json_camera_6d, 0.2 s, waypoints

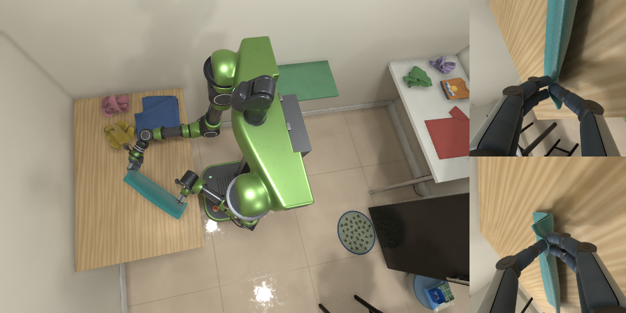R -584 68 1431, -37 65 66, 43 -51 75, 0, tips 0 -8 145, 12 7 146, -12 8 146. L -305 258 1400, -46 75 48, 33 -35 88, 0, tips 0 12 144, 12 -3 147, -12 -2 145. Base. Camera 1524, 9 -29 -95
{"right": {"position": [-0.584, 0.068, 1.431], "rotation": [-0.822, -0.562, 0.092, 0.431, -0.508, 0.745], "gripper": 0.000, "thumb": [0.000, -0.008, 0.145], "index": [0.012, 0.007, 0.146], "middle": [-0.012, 0.008, 0.146]}, "left": {"position": [-0.305, 0.258, 1.400], "rotation": [-0.823, -0.561, 0.087, 0.332, -0.351, 0.876], "gripper": 0.000, "thumb": [0.000, 0.012, 0.144], "index": [0.012, -0.003, 0.147], "middle": [-0.012, -0.002, 0.145]}, "base": [0.000, 0.000, 0.000]}

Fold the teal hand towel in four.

{"right": {"position": [-0.572, 0.057, 1.472], "rotation": [-0.822, -0.563, 0.092, 0.421, -0.490, 0.763], "gripper": 0.000, "thumb": [0.000, 0.022, 0.125], "index": [0.012, -0.017, 0.133], "middle": [-0.012, -0.015, 0.134]}, "left": {"position": [-0.294, 0.248, 1.441], "rotation": [-0.823, -0.561, 0.086, 0.313, -0.322, 0.893], "gripper": 0.000, "thumb": [0.000, -0.017, 0.126], "index": [0.012, 0.022, 0.131], "middle": [-0.012, 0.020, 0.132]}, "base": [0.000, 0.000, 0.000]}
